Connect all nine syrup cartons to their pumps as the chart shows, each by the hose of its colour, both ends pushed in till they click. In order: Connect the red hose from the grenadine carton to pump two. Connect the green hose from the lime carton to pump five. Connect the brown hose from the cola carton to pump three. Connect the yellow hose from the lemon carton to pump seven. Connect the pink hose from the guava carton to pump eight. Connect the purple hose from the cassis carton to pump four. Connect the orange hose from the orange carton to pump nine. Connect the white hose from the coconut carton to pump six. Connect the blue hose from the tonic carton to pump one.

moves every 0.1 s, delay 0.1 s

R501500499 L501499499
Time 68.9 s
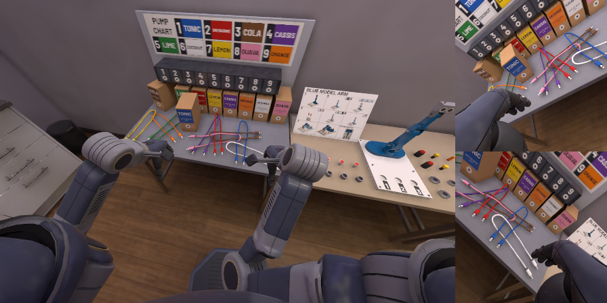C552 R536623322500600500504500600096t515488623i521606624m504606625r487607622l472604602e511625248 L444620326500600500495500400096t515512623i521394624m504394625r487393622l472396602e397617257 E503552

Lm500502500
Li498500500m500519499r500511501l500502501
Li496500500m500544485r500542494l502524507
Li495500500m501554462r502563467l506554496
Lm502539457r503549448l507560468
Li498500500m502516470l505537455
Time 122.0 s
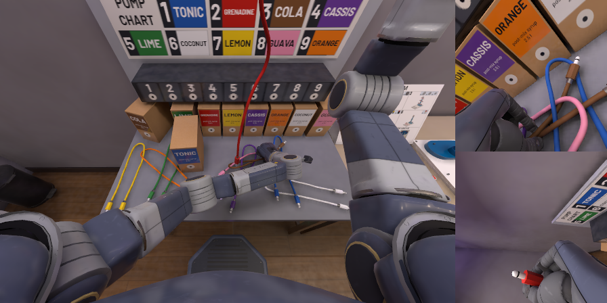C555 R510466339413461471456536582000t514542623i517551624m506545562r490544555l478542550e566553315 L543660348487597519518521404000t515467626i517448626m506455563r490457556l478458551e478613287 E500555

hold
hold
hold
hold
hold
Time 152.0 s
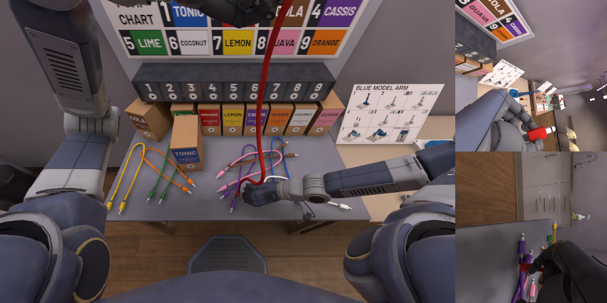C555 R522651304466574558414500450025t515519624i515575626m506543574r490540566l479539559e614556285 L520505304590482460456459420005t515469624i516442626m507455562r490457555l478458550e423569312 E500555

R501499495e503501496
R504498491e508503488
R506497488e510504483
R507497486e512503480
R508495485e512501477
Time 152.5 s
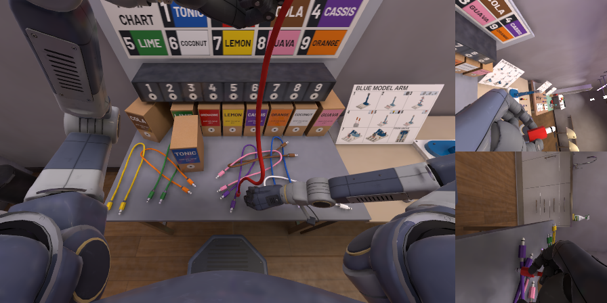C555 R524651300466574558414500450025t515519624i515575626m506543574r490540566l479539559e617557280 L520505304590482460456459420005t515469624i516442626m507455562r490457555l478458550e423569312 E500555

R509493483e513498473
R509490482e512497469
R509488481e512495465
R509489482e509495466
R508491485e506494472
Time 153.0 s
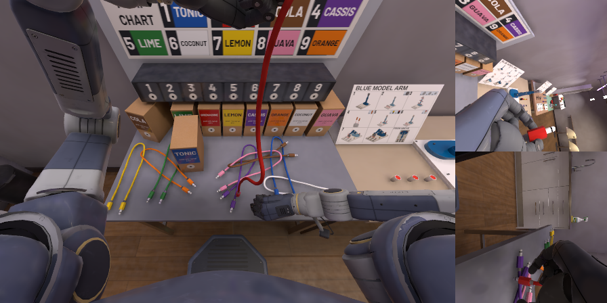C555 R529646291466574558414500450025t515519624i515575626m506543574r490540566l479539559e624557263 L520505304590482460456459420005t515469624i516442626m507455562r490457555l478458550e423570312 E500555

R505494490e502496483
hold
hold
hold
R499500499
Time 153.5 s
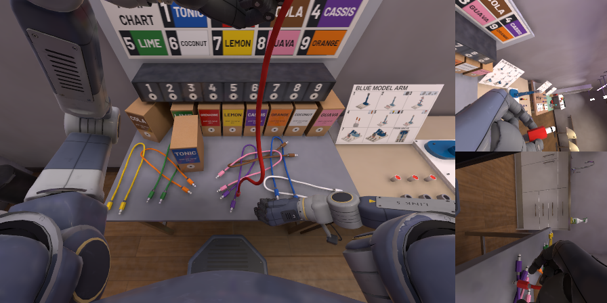C555 R531644288466574558414500450025t515519624i515575626m506543574r490540566l479539559e626555254 L520505304590482460456459420005t515469624i516442626m507455562r490457555l478458550e423570312 E500555

R497502500501500501500
R493504502502499502500
R487507505505499504500e501529495 Le499501500
R482511508507499506500e501542490
R481512509507500506500e497545490
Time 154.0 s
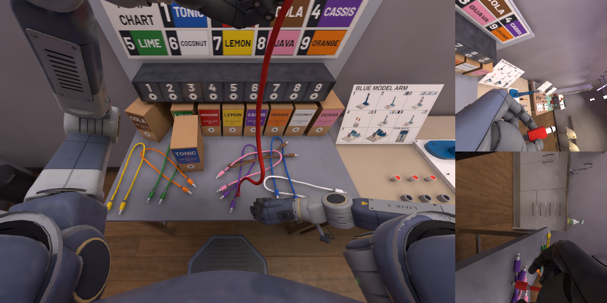C555 R527646290462569561414499449025t515519624i515575626m506543574r490540566l479539559e626562253 L520505304590482460456459420005t515469624i516442626m507455562r490457555l478458550e423569312 E500555

R481512509507500506500e495542490
R485509506505499505500e495532492
R491506503503499503500e496520494
R496502502
R498500500
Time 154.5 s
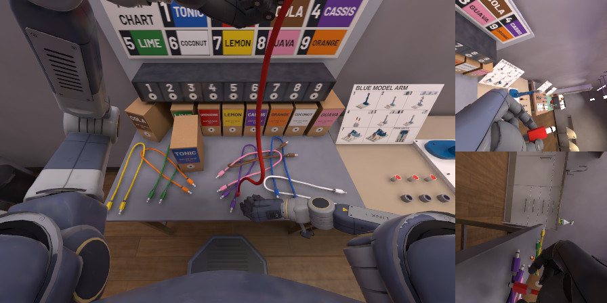C555 R519651294456560567415496448025t515519624i515575626m506543574r490540566l479539559e625582248 L520505304590482460456459420005t515469624i516442626m507455562r490457555l478458550e423569312 E500555

hold
hold
R493503503t500504500i499496500
R487507507t500505500i499495500
R485508510i500494500 Lt503483495
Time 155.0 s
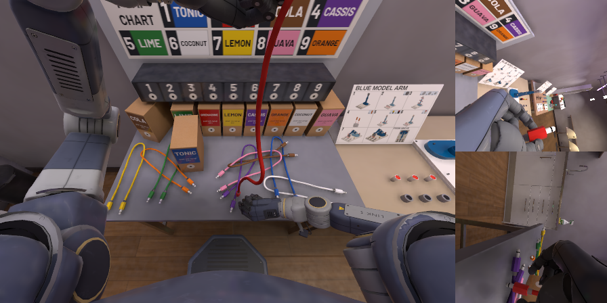C555 R516653296456560567415496448021t515521624i515572626m506543574r490540566l479539559e623585252 L520505304590482460456460420005t515469624i516442626m507455562r490457555l478458550e422569313 E500555

R485507512500500499500t500504500i500494500
R487505513t500504500i500494500
R490502511i500494500
R495500506t500504500i500494500
R498500501t500504500i501494500
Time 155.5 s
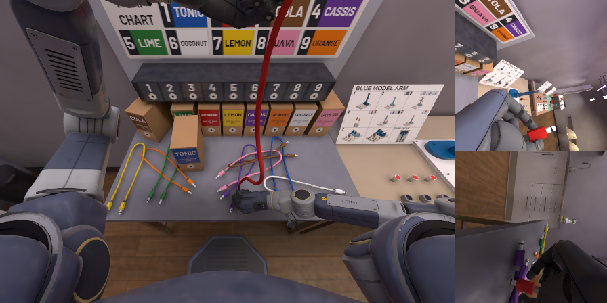C555 R510655301456561567415497447012t515526624i515564626m506543574r490540566l479539559e620588262 L520505304590482460456459420005t516469624i516442626m507455562r490457555l478458550e423569312 E500555

Rt500504500i501493500
Rt500504500i501493500
Rt500502500i500496499
Rt501510497i502490496m500500498r500501498l500501499
R500499500t502517495i503484493m500500497r500500497l501500497
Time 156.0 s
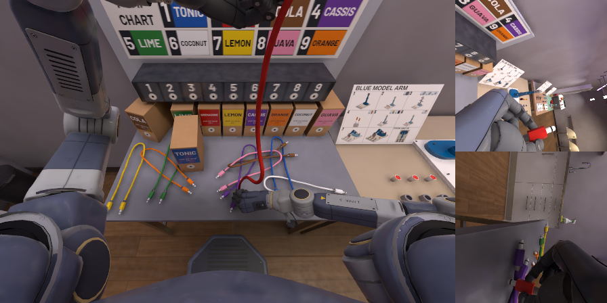C555 R510655302456560567415497448007t515529625i516558626m506543574r490540566l479539559e620588263 L520505304590482460456460420005t516469624i516442626m507455562r490457555l478458550e423569312 E500555

R500497500t502519493i503482492m500500497r500500497l501500497
R500488499t502519494i503481493m500500497r500500497l501500497
R499478499t502519494m500500497r500500497
R499472499498501500500m500500497r500500497l500500498
R499472499495504498500m500500497r500500497l500500498
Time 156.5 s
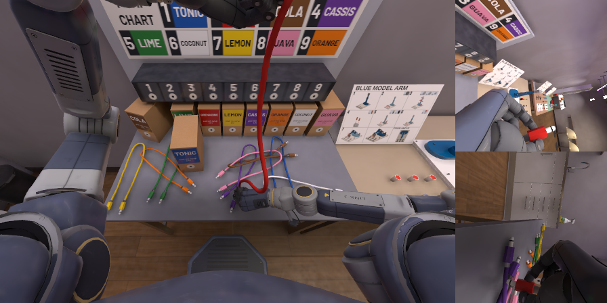C555 R510649302457561567415496448005t515530624i516557626m506544569r490540561l479539555e620584265 L520505304590482460456459420005t516469624i516442626m507455562r490457555l478458550e422569312 E500555

R498477501488511495500i503480492m500500497l500500498 L497503499500500501500
R496483503480519493500t502520494m500500497r500501498l500501498 L493509499499499503500
R496486504474522494500 L484523500498496507500
R497488505472523496500m500500497r499501498l500501499 L477536500498495511500
R497488505472524500500 L473541500498494513500
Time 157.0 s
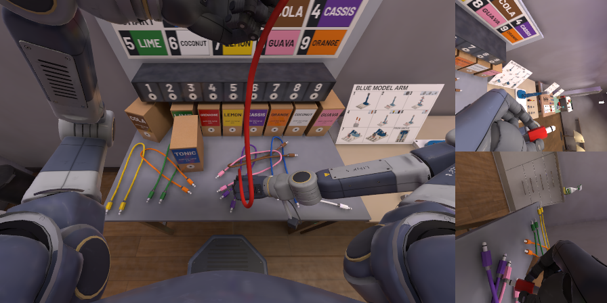C555 R510639303481584550403492476005t515530624i516557626m507544565r491541558l479540552e613560286 L516513305592488464462455419006t516469624i516442626m507455562r490457555l478458550e419571311 E500555

R498489505473524504500 L474542499498494514500
R500489505474524507500m500501499r500502499l500501499 L475543499498495515500e473511482
R501489506474525510500 L476543500499495515500
R502491506476525514500 L475543501499495515500
R503492505478524517500 L475543501499495515500
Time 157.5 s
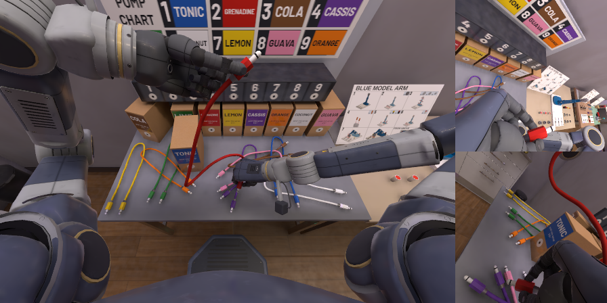C555 R510634305484598509406482529005t515530624i516557626m507545563r490543556l478541551e607545291 L502537306596511474485445418006t516469624i516442626m507455562r490457555l478458550e405579302 E500555

R504492504481523518500 L476542501500496515500
R503492503484523519500 L476542501500496515500
R503493502486523521500 L475542501500496515500
R503492501488524522500 L475543501500497516500
R503487501488525517500 L476543501500498516500e487513478
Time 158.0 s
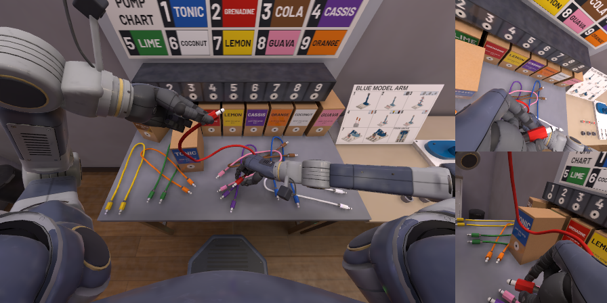C555 R511630307448585492439469573006t515530624i516557626m507545563r490543556l478542551e621563272 L488562307591537482507443418006t516469624i516442626m507455562r490457555l478458550e396588290 E500555

R503481502485525510500 L476542501500498515500e483507473
R504472503480525501500e497526483 L475543501500498515500e480504470
R504466503475525495500e495506518 L475543502500498516500e484505473
R505464502473525495500e493488542 L477539503500499514500t501483495e485499474
R506464503472525497500 L481533502500500512500e486497477
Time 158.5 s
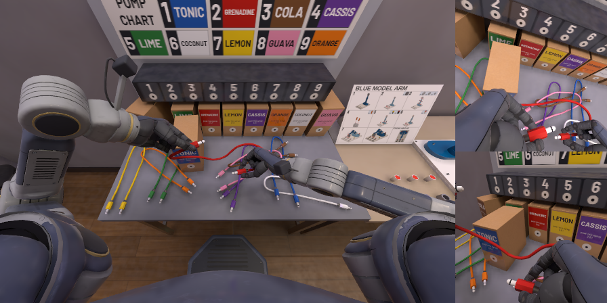C555 R513615309438578492485498599006t515530624i516557626m507545563r490543556l478542551e623583257 L474587309578561484525447419006t516469624i516442626m507455562r490457555l478458550e388594276 E500555

R506463502472524499500 L489519500501500508500e493498487
R505463501473523502500 L497506499
R505468501477521503500
R504475500481516504500 L500499498500499501500
R501485500489509503500
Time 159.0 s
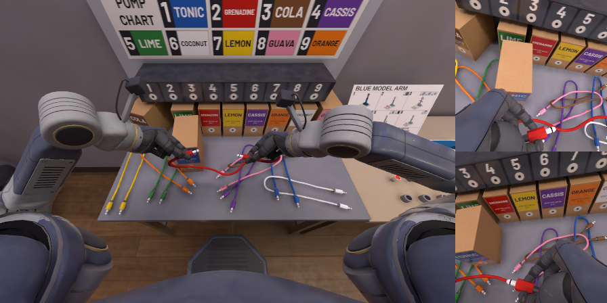C555 R516597310431570484525544586005t515530624i516557626m507545563r490543556l478542551e619569276 L470595309572568485530450419006t515470624i516443625m507455562r490457555l478458550e385594269 E500555

R500494500
hold
hold
hold
hold
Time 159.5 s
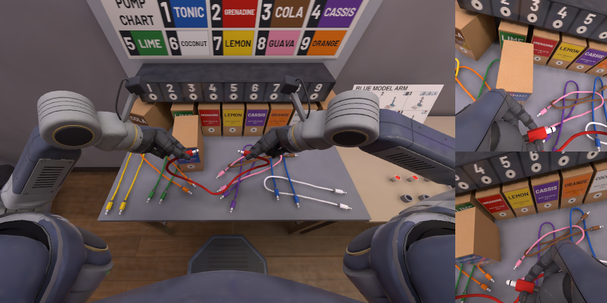C555 R516595310428568483529550581005t514531624i516557626m507545563r490543556l478542551e618566278 L470595309571568485531450419006t515470624i516443625m507455562r490457555l478458550e384593269 E500555

hold
R500500499
hold
hold
hold
B500504500
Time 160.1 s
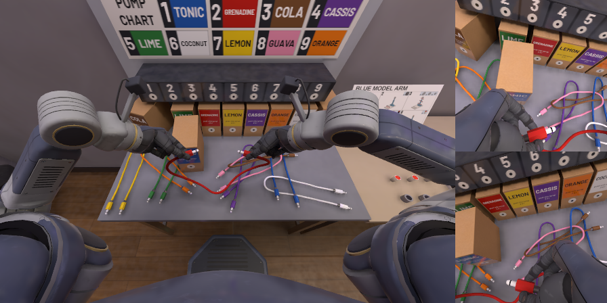C555 R516595310429568483529550582005t514531624i516557626m507545563r490543556l478542551e618567278 L470595309571568485531450419006t515470624i516443625m507455562r490457555l478458550e384593269 E500555

B500516501
Lt503482495 B500531501
R494499499 L494500499500500499500 B501543501
B501549502
R496500500500500499500 B500548502
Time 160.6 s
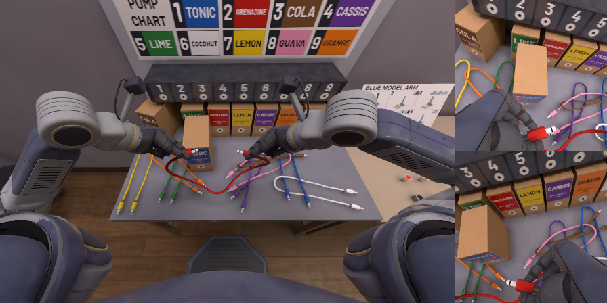C555 R515595310428568483528550582005t514531624i516557626m507545563r490543556l478542551e620566279 L469594309571568485531450419006t515469624i516442625m507455562r490457555l478458550e386593269 E500555

B500539502
R506499498 B500525501
B500510500
L507499499
hold
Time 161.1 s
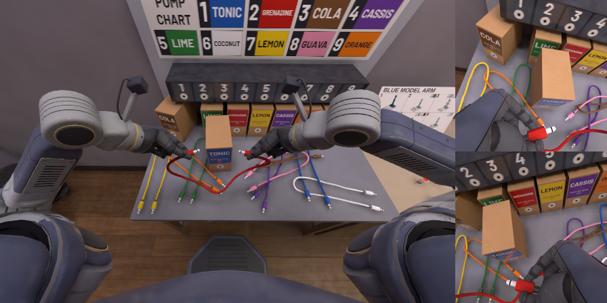C555 R517595310429568483529550582005t514531624i516557626m507545563r490543556l478542551e620567277 L471595309572568485530450419006t515469624i516442625m507455562r490457555l478458550e386593270 E500555

hold
hold
hold
hold
hold
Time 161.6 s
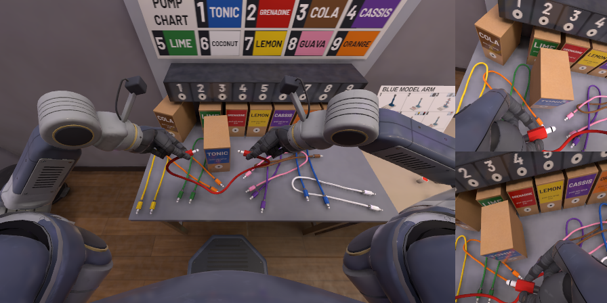C555 R516595310429568483529550582005t514531624i516557626m507545563r490543556l478542551e619566278 L470595309572568485530450419006t515469624i516442625m507455562r490457555l478458550e385593269 E500555

hold
R501500499
hold
R500500499500501500500 L499500500500499500500
R501503502499506501500 L500501506499496500500
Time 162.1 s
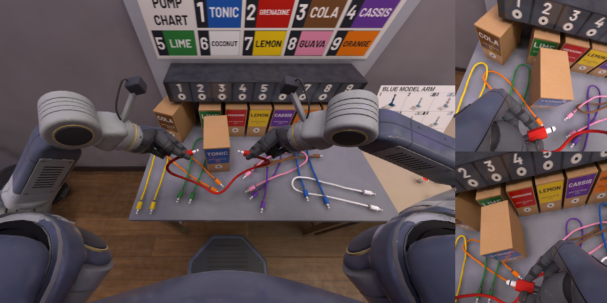C555 R516595310429568483529550582005t514531624i516557626m507545563r490543556l478542551e618566278 L470595309572568485531450419006t515469624i516442625m507455562r490457555l478458550e384593269 E500555

R504508506497512502500 L500502514498491500500
R507514512494521503500 L501504526497484499500
R509520516493529504500 L501506535496479498500
R509523518493532506500e496507505 L501508540495476498500
R508524518493533507500e495510507 L501508542495474498500
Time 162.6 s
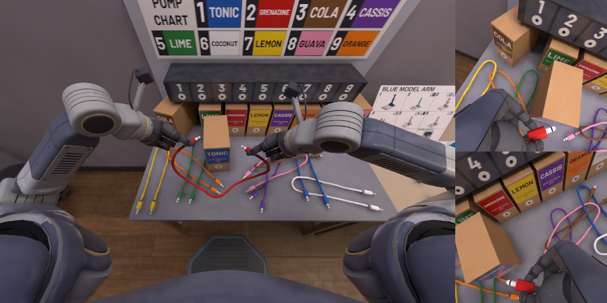C555 R519602317422563505552559561005t514531624i516557626m507545563r490543556l478542551e618568279 L470597323575566501549445433006t515469624i516442625m507455562r490457555l478458550e386592275 E500555

R508524520494533507500e493514510 L501507542495473497500
R506525521495531507500e488530511 L501508541496473496500
R502528525496524505500e482551509 L501508541497474496500
R498532528497518503500e474559506 L502507542497474496500
R495534531498514502500e470559501 L502507542497474495500
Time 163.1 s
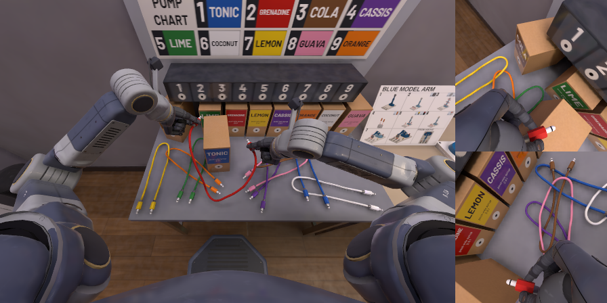C555 R522617332427556540566571522005t514531624i516557626m507545563r490543556l478542551e612583283 L470601348571562532570436469006t516470624i516443625m507455562r490457555l478458550e394589287 E500555

R493535532498511502500e467554497 L502508541498475495500
R493535532498509502500e465548495 L502507538499479496500
R493534532499509501500e463542495 L502505535499485497500
R491532534499510501500e460536497 L500503529500491498500
R488530535499510502500e458529501 L500502522
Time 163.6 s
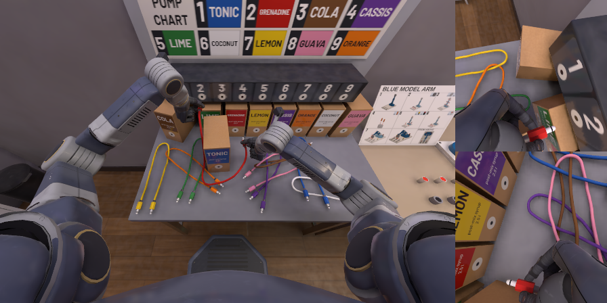C555 R518636350434555551567574506005t514531624i516557626m507545563r490543556l478542551e594611281 L471605371559559554571430499006t516470624i516443625m507455562r490457555l478458550e405587298 E500555

R485527535499509502500e459521505 L500501513
R485524534499508502500e461514508 L500500506
R488519530500505501500e470505510
R491513524500503501500 L500499499
R495506516
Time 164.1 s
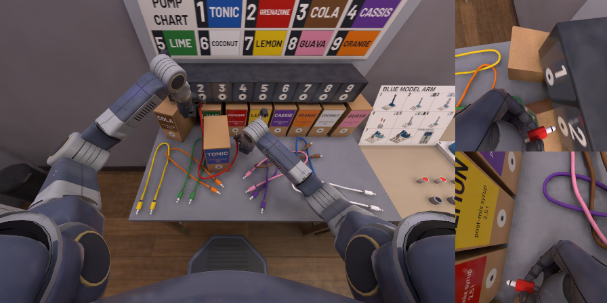C555 R511650368440555558565576495005t514531624i516557626m507545563r490543556l478542551e574621283 L471606376559559556571430499006t516470624i516443625m507455562r490457555l478458550e408586301 E500555

R498502510
Lt503482493i503517493
R500499501
hold
hold
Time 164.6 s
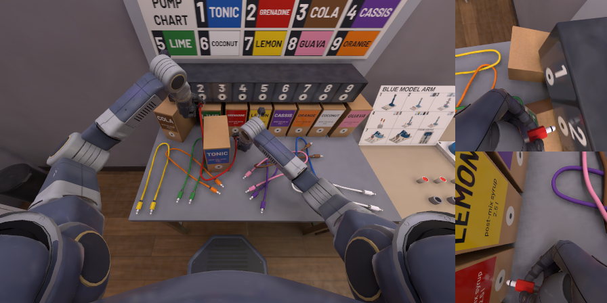C555 R510652372440555559564576494005t514531624i516557626m507545563r490543556l478542551e571620286 L471606376559559556571430499005t516469624i516442625m507455562r490457555l478458550e408586301 E500555

hold
hold
hold
R500498499
hold
hold
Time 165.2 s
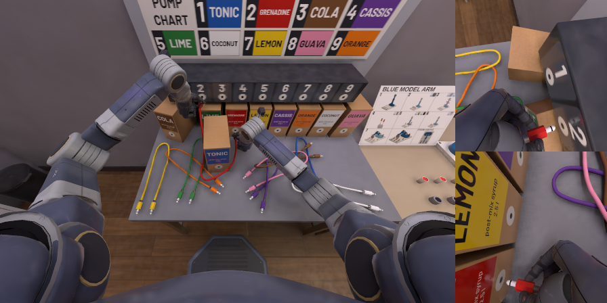C555 R510652372440555559564576494005t514531624i516557626m507545563r490543556l478542551e571620286 L471606376559559556571430499005t516469623i516442626m507455562r490457555l478458550e408586301 E500555

hold
hold
R501501501502501500500 L501499503
R501502504504502500500 L502499506t502483495i503519493
R501501506503502500500 L502499504
R500500506 L501499502
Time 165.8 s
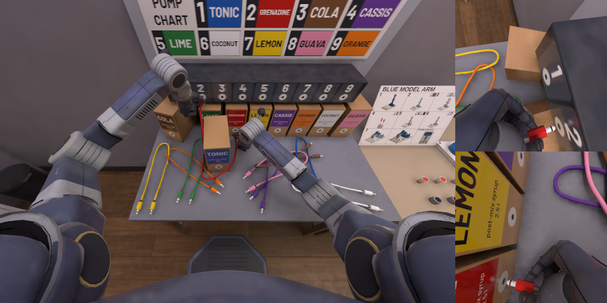C555 R510652374442553562564577496005t514531624i516557626m507545563r490543556l478542551e571620286 L471606378559559556571430499005t516469623i516442626m507455562r490457555l478458550e409586301 E500555

R500499505 L500499502
R500499503 L500499503
R501499501 L500499504
L500499505
hold
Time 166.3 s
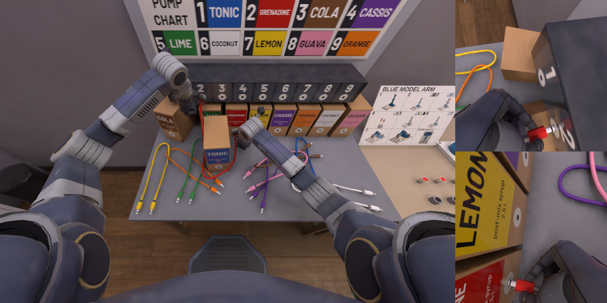C555 R510652376442552562564577496005t514531624i516557626m507545563r490543556l478542551e570620287 L471606381559559556571430499005t516469624i516442626m507455562r490457555l478458550e410586302 E500555

hold
hold
R500499502498501500500t504528489i505472486 L501500502t503475490i505526487m500500501r499500501l500500501
R500498505496501500500t504532487i506468483 L501499505498499500500t504470488i506530484
R500498508496502500500t505533486i506467482 L501498508497497500500t504469487i506532484
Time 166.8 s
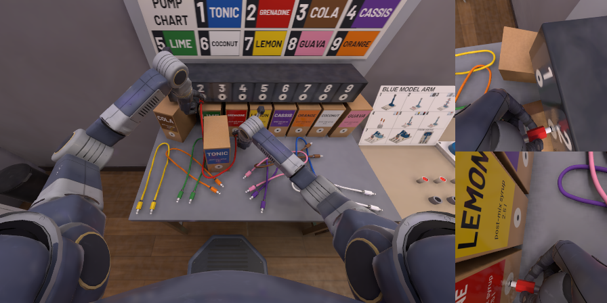C555 R510652377442554561564576493005t513531624i516557626m507545563r490543556l478542551e570618289 L471606382559559555571430500005t515469623i516442626m507455563r490457556l478458551e411585304 E500555

R499497510496503500500 L502498510496496500500r500500499
R498497511496503501500t508532487 L502498511495495500500
R498497510496503501500 L502497510495494500500t506471488i506533483
R498496513497504500500 L502496512495494500500e513486510
R498496515497504500500 L503497514496494500500
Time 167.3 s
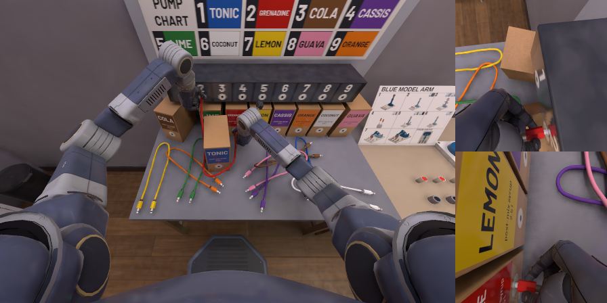C555 R510652380445559559564575483004t511533624i516558626m507545563r490543556l478542551e567615295 L472606386554564554571430513003t512466623i516441626m507455563r490457556l478458551e416582308 E500555

R498497516497503500500t508531487 L503498515497495500500t507472488i507534482
R498497516498503501500 L503498513497497500500
R498497512
L502498510
hold
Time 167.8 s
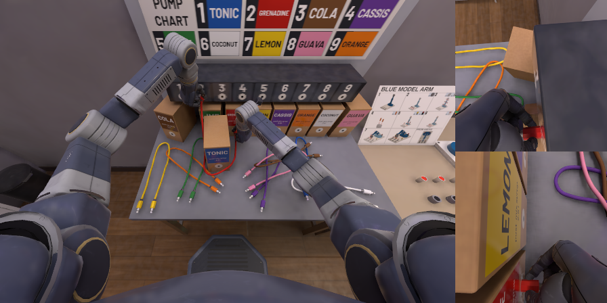C555 R510651383448563558563574476001t507536622i516560626m507545563r490543556l478542551e564611300 L472605388550569553570432522001t509463622i515439627m507455563r490457556l478458551e421577312 E500555

hold
R498499508502499500500t509521492i505472488 L501499508503500499500t507481493i505529488
R499499507503498500500t503507498i501490497 L501499506504501499500t503494498i502510497
R500500503504498500500t500499500i500501500 L499500503505503500500t500501500i500499500
R501500499505498500500t501498500i501501500e508504494 L498499499505504500500t501503500i499499499
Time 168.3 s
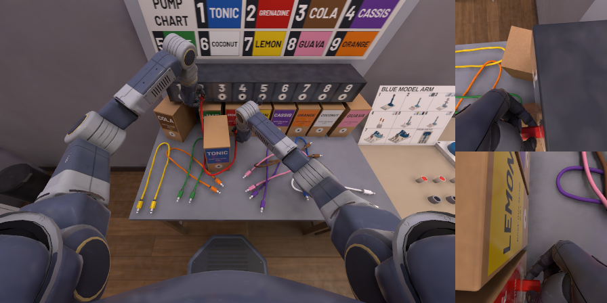C555 R510651383447561559563575479003t505535622i515562627m507545563r490543556l478542551e564612298 L472605388552566554570431517003t507464621i515437627m507455563r490457556l478458551e419578310 E500555

R504497495504498500500t501497500i500502499 L495496494504504500500t501503500i499498499
R508493490502498500500t502497500i500504499 L491491490t501503500i499496500
R512489484t505488501i499511499m500499505r500498504l500500503 L487486483501501500500t504513502i500489500m500502503r500502504l501502503
R515486480501499500500t507485502i500513500m500499504r500499504l500499503 L485484478501501500500t506523502i500483499m500501504r500501504l500501503
R519483474501498500500t506490502i500509500m500499508r500498507l501498506 L482485471501502501500t505527502i500479499m500501507r500502507l500501504e477500487
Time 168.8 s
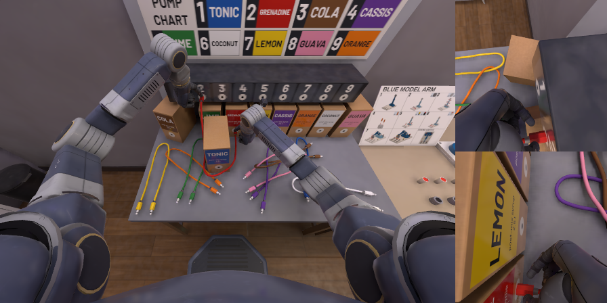C555 R514648377446559560564575483016t509525623i515570626m507544565r490542558l478541553e569614293 L467601382554564555571430512017t510474623i515428626m507456565r490459558l478459553e413579306 E500555

R520480469500495498500t504496501m500500506l500499503 L480487465501505502500t503524501i500479499m500500506e474501483
R518478469501487495500m500500506r500499505l500500503 L479496462502513506500t502513500m499500506r500500503e471506477
R515476471502478493500r500500502l500500502 L479506461503520509500i500494500r500500502l501500502e469511471
R513475474502471491500t501500500r500500502 L478514460504524511500t501501500r500500502e468515465
R511474476503467490500i500499500e526489496 L479518461506527512500m500500501r500500502e469516459
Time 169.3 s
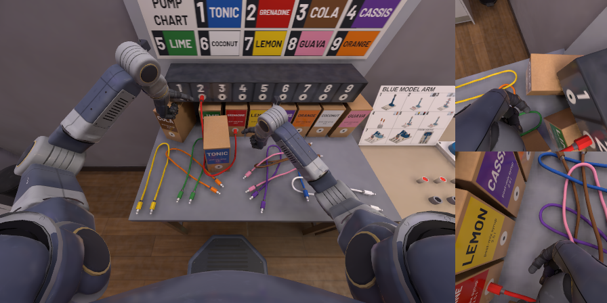C555 R523636362437562547571570502026t514518625i515576626m507543574r490540565l478540558e580618284 L456599363558567545578438492055t515501624i515404625m506457573r490460564l478460557e398582295 E500555

R510474477505465490500l501500501e526487495 L483521465508527511500l500500501e473518456
R510474477507465490500e525488493 L489524471508526510500r500500501e480520456
R510474476508465491500l500499501e524489491 L499531482509526509500l500501501e489522462
R510474476508466493500e523489490 L508538492510526508500e496522468
R510476476509467494500e521491487 L513543498512526508500e500523472
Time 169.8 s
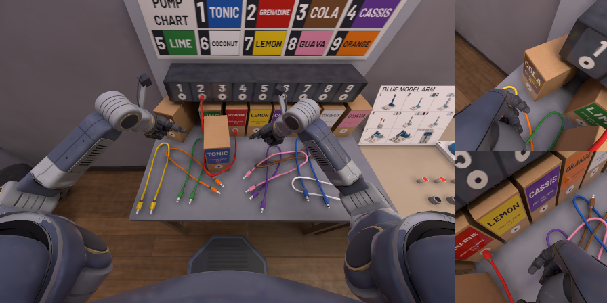C555 R529622348431571511563553556026t515518625i515575626m507543574r490540566l479539559e594613280 L451614348562574526572459444056t515501624i515404626m506457574r490460566l478460559e386593272 E500555

R510479476510467495500e519494484 L516545502513526507500l501500501e503522474
R511484474510467497500e516498478 L518545503513526505500e505520478
R513488472510467498500e514502473 L520545504514526504500e505515483
R514492470511467499500e510506469 L522545505514526502500e504510491
R515494468512466501500e507509468 L522543505513525501500e502502502
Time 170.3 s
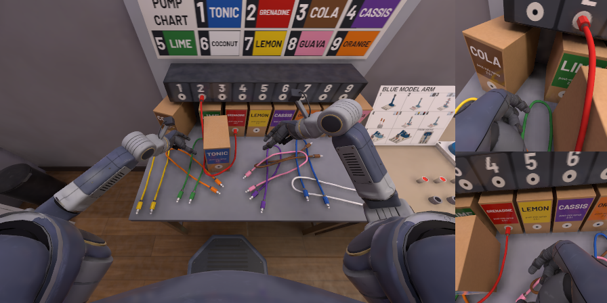C555 R535614333438577484519535591026t515518625i515575626m507543574r490540566l478539560e603610270 L461639349564576513537484409056t515501624i515404626m506457574r490460566l479461559e387604258 E500555

R515495468511466502500e503509469 L519536505512521500500e499495511
R515495468511466503500e501507474 L514528504510516499500e498489516
R515495468510466505500 L507517503506509500500e498490514
R515496467509466506500 L502507501502503500500
R515496468509467507500 L500501500
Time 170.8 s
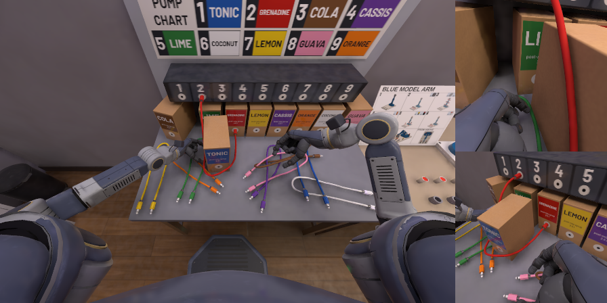C555 R544611315450579464458515590026t515518625i515575626m507544574r490540566l478539560e605614254 L469654351566575505508500400056t515501624i515404626m506457574r490460566l479461559e387601263 E500555

R514496470508470507500e504497492
R510497477505477505500e511489494
R507498485503485503500e513487496
R504499493501492502500e508492498
hold
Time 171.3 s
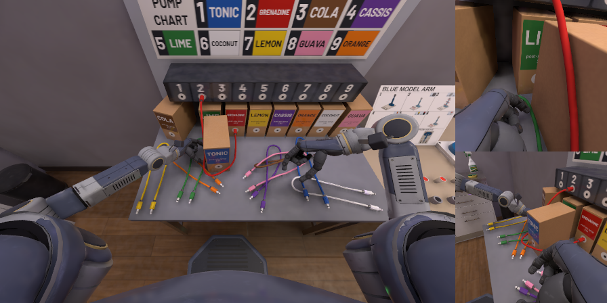C555 R550609302460579453424499564026t515518625i515575626m507544574r490540566l478539560e609612249 L469654351567574505508500400056t515501624i515404626m506457574r490460566l479461559e386601264 E500555

R499500499
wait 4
R500500499
hold
hold
L504499499
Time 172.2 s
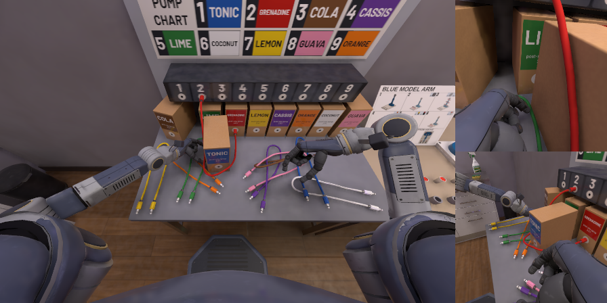C555 R550609302460579453423500564026t515518625i515575626m507544574r490540566l478539560e609612249 L469654351567574505508500400056t515501624i515404626m506457574r490460566l479461559e386601264 E500555

L507499499
L511499499
L512499498
L512499497
L511499496501501500500
